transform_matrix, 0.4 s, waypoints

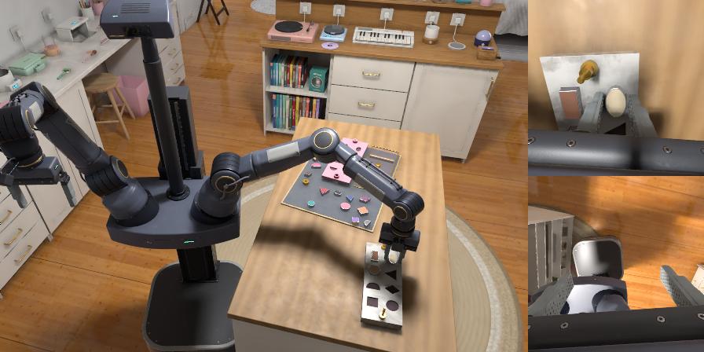R 397 -203 1284, 0 0 -100, 0 -100 0, 110. L 302 726 920, 0 0 -100, 37 93 0, 31. Base. Camera 1144 317 1983, -76 1 -65, 2 100 -1
right matrix: 1.000 -0.001 -0.002 0.397 -0.001 -1.000 -0.001 -0.203 -0.002 0.001 -1.000 1.284; gripper: 0.110
left matrix: -0.929 0.371 0.002 0.302 0.371 0.929 -0.003 0.726 -0.003 -0.002 -1.000 0.920; gripper: 0.031
base: 0.000 0.000 0.000

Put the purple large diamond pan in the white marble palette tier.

right matrix: 1.000 -0.001 -0.001 0.396 -0.001 -1.000 0.000 -0.203 -0.001 0.000 -1.000 1.284
left matrix: -0.929 0.370 0.002 0.281 0.370 0.929 -0.002 0.724 -0.003 -0.001 -1.000 0.972; gripper: 0.035
